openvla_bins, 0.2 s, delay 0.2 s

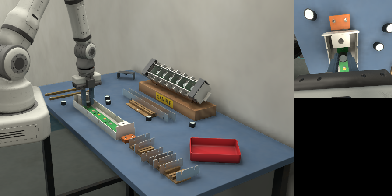R -249 17 1725, 0 93 36, 84 -19 50, 22. Base. Camera 670, 0 -93 -36

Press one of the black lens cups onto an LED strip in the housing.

128 132 129 128 128 128 3 128 128 128
